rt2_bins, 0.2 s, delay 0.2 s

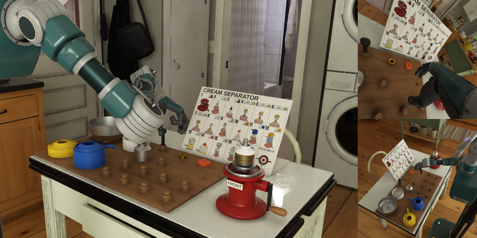R 486 -261 937, -4 -4 -100, 85 -52 -1, 60, tips 15 9 124, 24 84 125, 7 84 126, -10 40 66, -22 39 59. Camera -517 -962 1329, 80 53 -27, 56 -83 2

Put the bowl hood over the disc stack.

0 136 161 114 130 127 141 95 128 128 128 128 128 128 128 128 128 128 128 128 128 128 128
